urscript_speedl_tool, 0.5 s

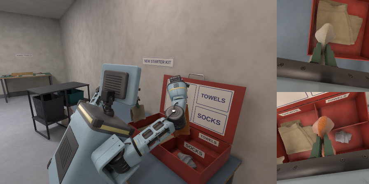R 317 359 958, 31 93 21, 58 -1 -81, 8. L 0 449 1168, 34 91 23, 53 1 -85, 11. Base. Camera 1561, 0 26 97, 100 -1 0

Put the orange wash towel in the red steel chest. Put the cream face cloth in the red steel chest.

speedl(in_tool([0.000, 0.000, 0.000, 0.00, 0.00, 0.00]), a=5) # right
rq_move(245) # right
speedl(in_tool([0.000, 0.000, 0.000, 0.00, 0.00, 0.00]), a=5) # left
rq_move(240) # left
set_base([0.006, -0.046, 0.000])
